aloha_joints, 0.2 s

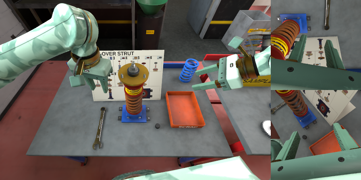R joints 91 96 -91 131 118 -49 -17, 400 -294 314, 41 57 -71, 82 -58 1, 70. L joints 85 23 -71 109 134 -136 -70, 427 67 311, 1 0 -100, 41 91 1, 38. Torso joints 317. Base. Head -10 53. Camera 147 -13 644, 59 -11 -80, -17 -98 0
[1.485, 0.400, -1.237, 1.902, 2.337, -2.381, -1.226, 0.35, 1.593, 1.683, -1.594, 2.295, 2.064, -0.853, -0.296, 0.64, 0.317, 0.000, 0.000, 0.000, -0.176, 0.924]

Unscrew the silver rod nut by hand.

[1.647, 0.321, -1.257, 1.795, 2.484, -2.393, -1.276, 0.35, 1.592, 1.684, -1.595, 2.294, 2.064, -0.851, -0.298, 0.64, 0.317, 0.000, 0.000, 0.000, -0.173, 0.926]
